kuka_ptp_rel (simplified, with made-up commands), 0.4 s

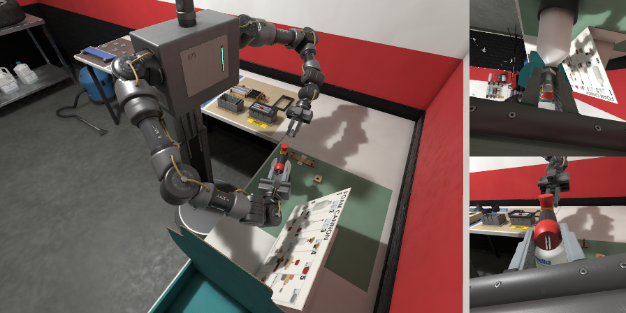R joints 62 19 -95 60 -21 71 32, 501 6 221, -43 90 2, 90 42 15, 36. L joints 46 70 -77 120 -25 10 45, 412 223 212, 20 -82 -53, 98 19 8, 19. Torso joints 920. Base. Camera 775 -519 907, -48 49 -73, 72 69 -1

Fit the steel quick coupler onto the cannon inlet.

R: GRIP(27.0)
L: PTP_REL {A1 -10.36, A2 0.22, A3 0.46, A4 -0.77, A5 17.72, A6 5.99, A7 19.34}
L: GRIP(0.0)
